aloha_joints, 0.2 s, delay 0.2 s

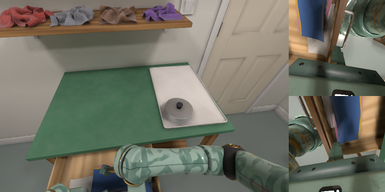R joints 43 13 -79 118 93 -137 53, 263 -1 825, -1 0 -100, 100 1 -1, 0. L joints 41 48 -88 143 73 -115 41, 204 163 814, 1 -1 -100, -100 -1 -1, 0. Torso joints 334. Base. Head -8 45. Camera 147 -11 1373, 70 -10 -71, -14 -99 0
[0.708, 0.839, -1.533, 2.491, 1.274, -2.014, 0.708, 0.00, 0.756, 0.225, -1.382, 2.053, 1.626, -2.399, 0.925, 0.00, 0.334, 0.000, 0.000, 0.000, -0.140, 0.784]

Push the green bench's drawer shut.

[0.624, 0.833, -1.574, 2.418, 1.108, -1.916, 0.640, 0.00, 0.756, 0.225, -1.383, 2.053, 1.625, -2.399, 0.926, 0.00, 0.334, 0.000, 0.000, 0.000, -0.140, 0.784]
